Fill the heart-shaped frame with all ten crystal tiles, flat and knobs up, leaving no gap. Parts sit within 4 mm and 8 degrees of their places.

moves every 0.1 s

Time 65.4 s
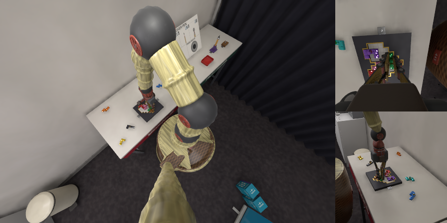C569 R468715343500600500570500429011e493548314

R501500500500500500506
hold
hold
hold
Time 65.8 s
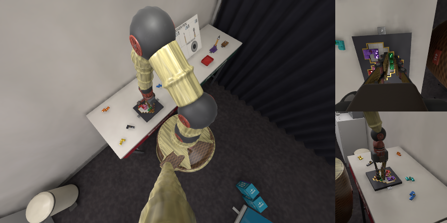C569 R468715343500600500570500429017e493549314

hold
R501498500
R501494500
R501490500
R502486501
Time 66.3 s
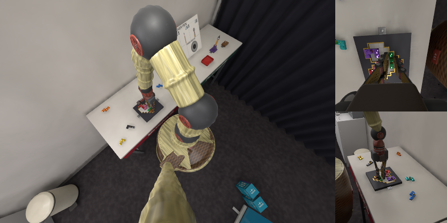C569 R468713343500600500570500429017e494547313

R503485504500499500500
R504486512500497500500
R506488521500494500500
R508493532500492500500
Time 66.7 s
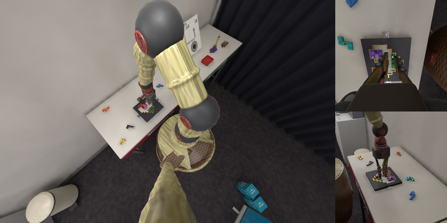C569 R469708348500600500574500432017e498545312

R510497540500490500500
R511499545500489500500
R512499546501488500500
R513499546501487500500
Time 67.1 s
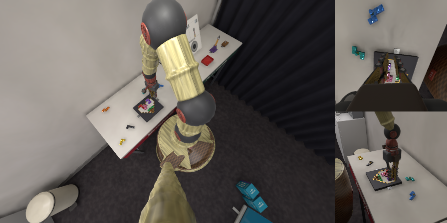C569 R473708367499600500584500445017e500548321

R513498547501487500500
R512498547501488499500
R511499546501488499500
R511501545501488500500
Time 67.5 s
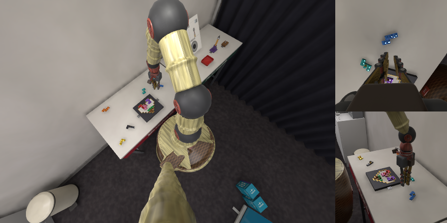C569 R478708387500600499592500462017e502552332

R511503542501489500500
R509506533501491500500
R506507525501493500500
R503506514501496499500
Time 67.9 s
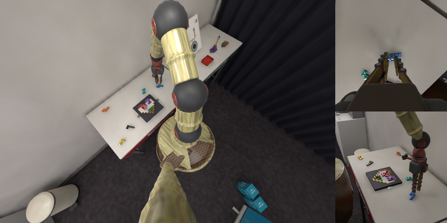C569 R482711402499600499597501475017e503558341

R502504506
R501501500501499500500
hold
R500498499501500500500
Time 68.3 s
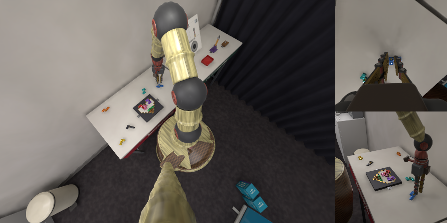C569 R483712404500600500597500477017e504560343

hold
hold
hold
hold
R499498497
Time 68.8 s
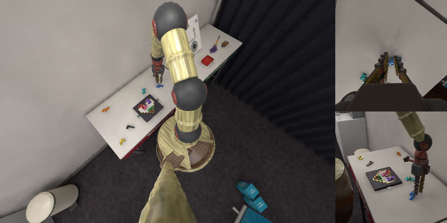C569 R483712404500600500597500477017e503560343

hold
R499498498
hold
hold
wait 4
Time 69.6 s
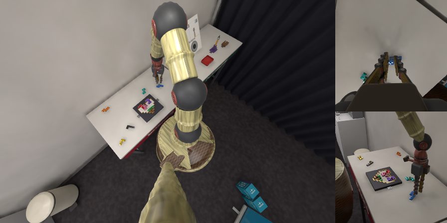C569 R482712404500600500597500477017e503560343

R500501494500500500507
R499505490500499500500
R499508489
R499509492
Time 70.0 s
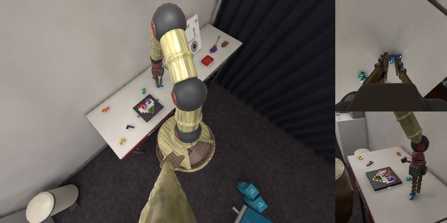C569 R482715401500600500597500478019e503560343

R500508495
R500506497
hold
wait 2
R500499499500500500476
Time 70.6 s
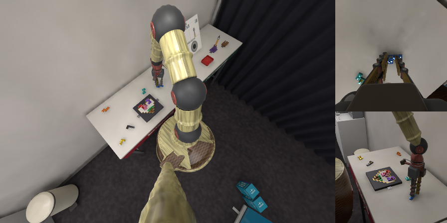C569 R482718400500600500597500478024e502562344

hold
hold
hold
hold
hold
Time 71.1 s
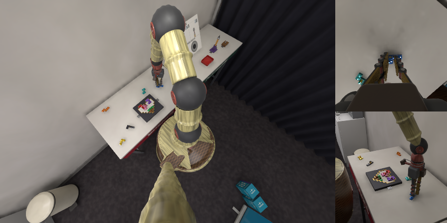C569 R482718400500600500597500478014e502562344

hold
hold
hold
hold
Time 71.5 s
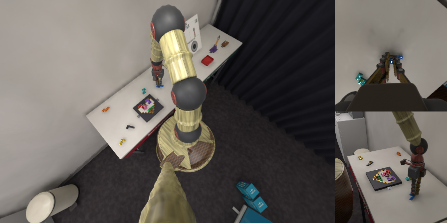C569 R482718400500600500597500478009e502562344

R500496499
R500491499
R500485499
R500480499
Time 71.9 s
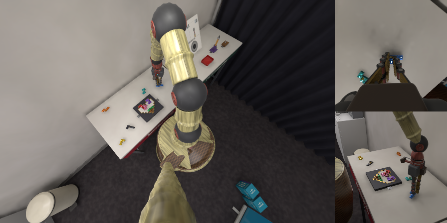C569 R482714400500600500597500478009e502560342

R500483498
R500490498
R500497499
hold
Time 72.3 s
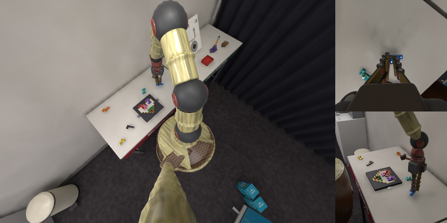C569 R482711400500600500597500478009e503558340

hold
hold
R500493497501498500500
R499489495500496500500
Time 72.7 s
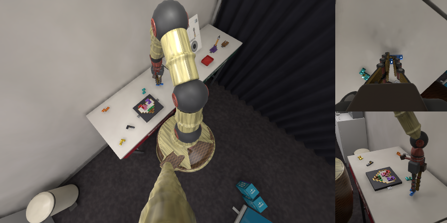C569 R482710399500600500598500480009e503557339

R496486490500490500500
R493487484500483500500
R490491476500475500500
R487496469500468500500
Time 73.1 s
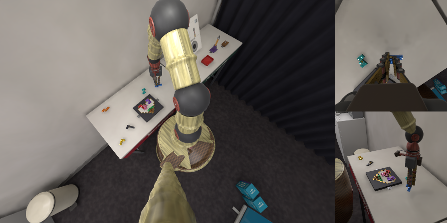C569 R478706392500600501600500510009e503553334

R485499466500464500500
R485499465499463500500
R486499465499463500500
R486498466499462500500
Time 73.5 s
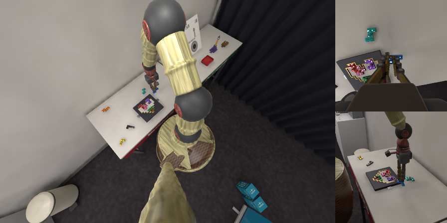C569 R472706377501600500579499561009e500550326

R486498465499462501500
R485499465499462501500
R485499465500462501500
R486499466500462500500
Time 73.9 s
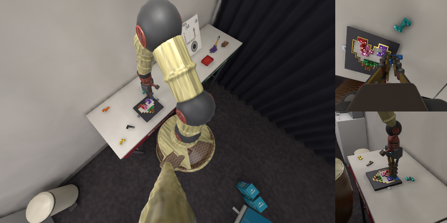C569 R465706362500600501532499595009e497547318

R486498466499463500500
R486498466499463500500
R486499465499462501500
R486499466499462501500
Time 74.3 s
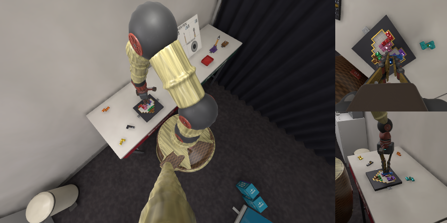C569 R459706348500600501476499597009e494545311

R487499467499463501500
R488499469499466500500
R490499475499472500500
R492501482499479501500
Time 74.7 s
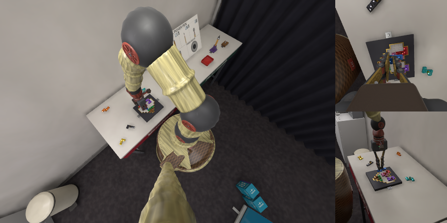C569 R453706336501600501434500576009e492544305

R496505489499488501500
R499508495500494501500
R501509498
R501508500
